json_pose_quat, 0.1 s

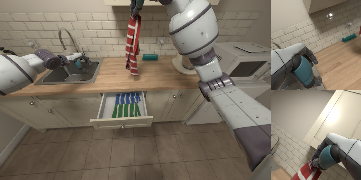R 836 -56 1410, 66 25 -71, 67 25 70, 0, tips 21 47 154, 30 64 155, 6 62 155. L 858 314 1073, 33 -28 -90, -92 14 -38, 47, tips 21 -24 153, 30 -91 155, 6 -91 154. Base. Head -5 45. Camera 195 -7 1448, 70 -6 -71, -9 -100 0
{"right": {"position": [0.836, -0.056, 1.410], "rotation": [0.215, 0.529, 0.759, 0.312], "gripper": 0.000, "thumb": [0.021, 0.047, 0.154], "index": [0.030, 0.064, 0.155], "middle": [0.006, 0.062, 0.155]}, "left": {"position": [0.858, 0.314, 1.073], "rotation": [0.040, -0.621, 0.753, -0.216], "gripper": 0.047, "thumb": [0.021, -0.024, 0.153], "index": [0.030, -0.091, 0.155], "middle": [0.006, -0.091, 0.154]}, "base": [0.000, 0.000, 0.000], "head": [-0.086, 0.785]}

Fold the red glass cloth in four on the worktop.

{"right": {"position": [0.837, -0.057, 1.410], "thumb": [0.023, 0.066, 0.148], "index": [0.029, 0.053, 0.151], "middle": [0.006, 0.057, 0.153]}, "left": {"position": [0.842, 0.299, 1.076], "rotation": [0.024, -0.655, 0.708, -0.265], "gripper": 0.044, "thumb": [0.021, -0.028, 0.153], "index": [0.030, -0.088, 0.154]}}
